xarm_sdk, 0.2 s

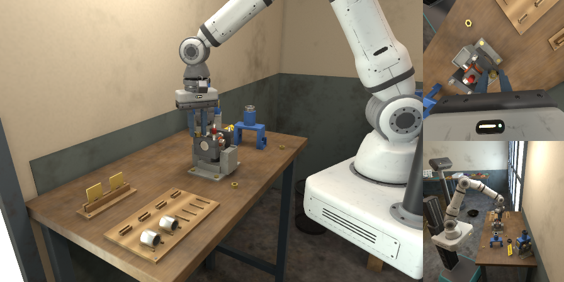R 427 347 132, 0 0 -100, 28 96 0, 24. Base. Camera -253 770 407, 77 -53 -36, -57 -82 -2
arm.set_servo_cartesian([427.4, 347.0, 132.1, 179.9, 0.0, 163.6])
arm.set_gripper_position(186)
base.move(0.0, 0.0, 0.0)

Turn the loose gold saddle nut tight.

arm.set_servo_cartesian([426.5, 346.7, 132.4, 179.9, 0.0, 179.4])
arm.set_gripper_position(0)
base.move(0.1, 0.0, 0.0)
